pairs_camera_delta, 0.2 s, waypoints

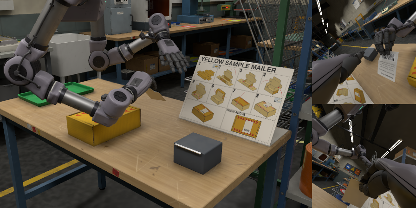R -39 -66 1233, 37 20 91, 30 -95 9, 0, tips 15 41 123, 21 51 125, 5 52 125, -11 50 121, -28 48 109. L 43 -129 1326, 3 97 26, -40 -23 89, 29, tips 55 -104 74, 30 -143 97, 5 -153 102, -20 -144 98, -44 -122 86. Base. Camera 1342, 0 -94 -33

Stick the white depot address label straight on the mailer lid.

R: position x=+0 y=+0 z=+0 rotation rx=+0.1 ry=-0.3 rz=-0.1 thumb thumb_x=+2 thumb_y=+13 thumb_z=-5 index index_x=-1 index_y=-8 index_z=-3 middle middle_x=+0 middle_y=-4 middle_z=-2 ring ring_x=+0 ring_y=+0 ring_z=+0 little little_x=+0 little_y=+0 little_z=+0 | L: rotation rx=-0.1 ry=+0.0 rz=-0.2 grip=+1 thumb thumb_x=+0 thumb_y=+0 thumb_z=+0 index index_x=+0 index_y=+0 index_z=+0 middle middle_x=+0 middle_y=+0 middle_z=+1 ring ring_x=+0 ring_y=+1 ring_z=+1 little little_x=+0 little_y=+0 little_z=+0 | base forward=+0 left=+0 turn_left=+0.0
